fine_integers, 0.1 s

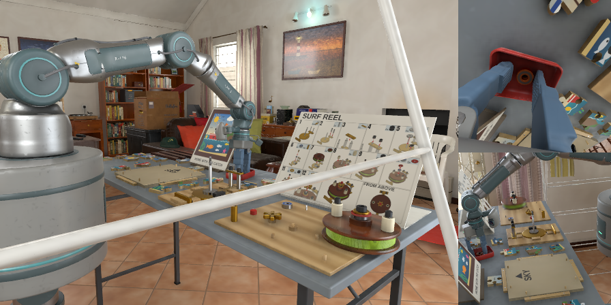R 723 119 816, -9 -3 -100, -92 -38 9, 39. Base. Camera -56 -884 1111, 58 80 -16, 81 -59 1
72273,11932,81617,25433,-17102,-797,3945,0,0,0

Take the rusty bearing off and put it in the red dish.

72196,11913,81857,25430,-17100,-817,3956,15,17,0
